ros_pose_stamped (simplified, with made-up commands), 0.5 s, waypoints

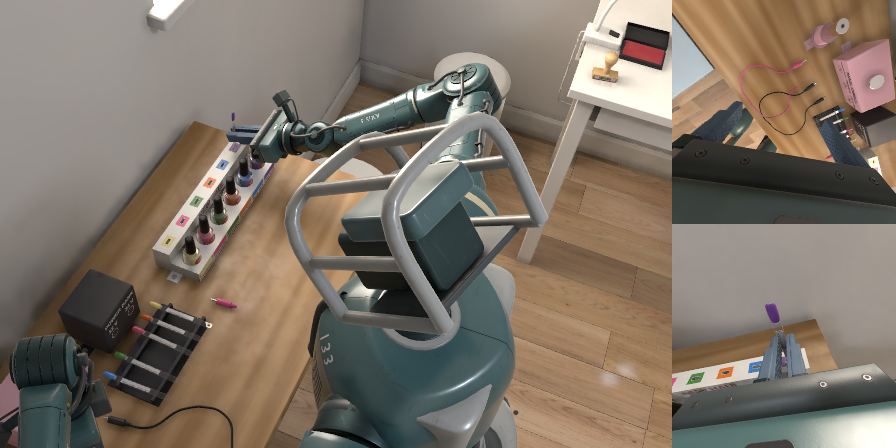R 522 -492 93, 94 -4 -34, -5 -100 0, 9. L 389 227 244, -1 -1 -100, 71 -70 0, 110. Base. Camera -20 518 1234, 19 -60 -78, -94 -35 5
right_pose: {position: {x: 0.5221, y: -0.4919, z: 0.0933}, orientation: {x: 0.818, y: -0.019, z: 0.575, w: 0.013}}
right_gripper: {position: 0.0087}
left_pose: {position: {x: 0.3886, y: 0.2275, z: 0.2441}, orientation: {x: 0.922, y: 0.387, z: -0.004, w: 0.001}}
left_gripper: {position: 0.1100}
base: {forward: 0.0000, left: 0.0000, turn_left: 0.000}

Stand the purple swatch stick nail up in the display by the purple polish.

right_pose: {position: {x: 0.5221, y: -0.4920, z: 0.0932}, orientation: {x: 0.818, y: -0.019, z: 0.575, w: 0.014}}
right_gripper: {position: 0.0218}
